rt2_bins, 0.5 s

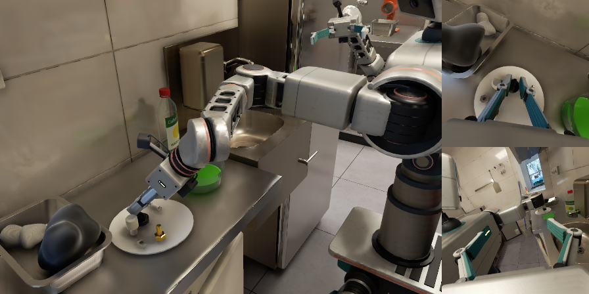R 366 -75 297, -21 98 -7, 97 19 -17, 144. L 506 696 58, 66 16 -73, 24 -97 0, 21. Camera -43 1116 550, 53 -71 -47, -81 -59 -3

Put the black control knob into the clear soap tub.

0 128 128 128 128 128 128 0 129 128 124 128 128 128 217
